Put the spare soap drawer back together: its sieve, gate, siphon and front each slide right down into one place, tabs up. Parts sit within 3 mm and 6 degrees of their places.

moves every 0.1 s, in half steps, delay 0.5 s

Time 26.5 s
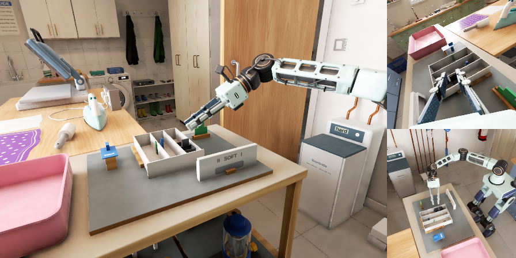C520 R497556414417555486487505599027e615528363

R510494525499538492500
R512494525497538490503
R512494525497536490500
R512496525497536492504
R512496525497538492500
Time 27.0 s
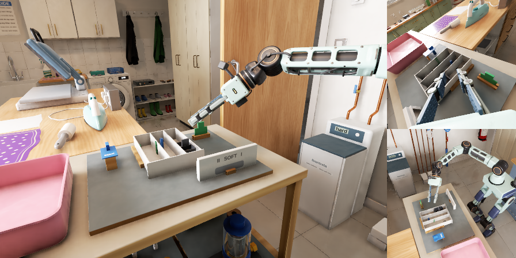C520 R500555421422561512521507598036e622514358

R512494525497536492503
R512492525499536490500
R512494525499538490503
R511494523497538490500
R513494523497536492500
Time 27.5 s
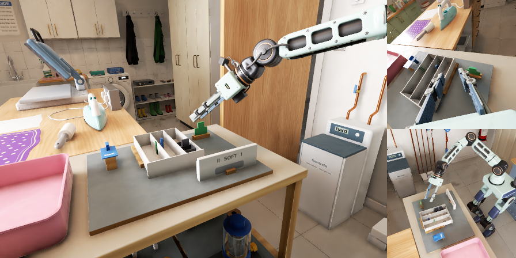C520 R503554429437568537556507583044e614484349

R511498523498532494500
R505504518498526494500
R501510514498520494500
R499514512500514496500
R498514508500508498500
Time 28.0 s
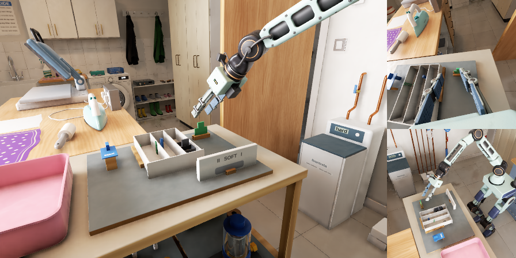C520 R506553435456573552579504562050e596467342

R498510506500506498500
R500508504
R498504502500502500500
hold
hold
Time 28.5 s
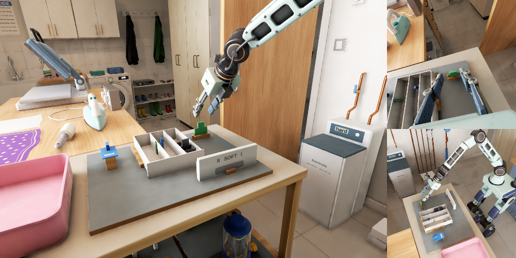C520 R507555439469575558589501546050e581462339

hold
R498514508500500500497
R495528516500502500494
R493534520
R491534517
R493528518
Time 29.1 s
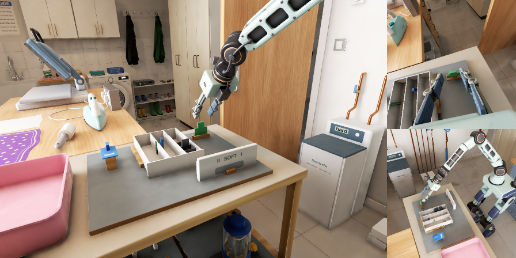C520 R507556440471576559590500543050e578462339

R493524514
R495514510
R498508506
hold
hold
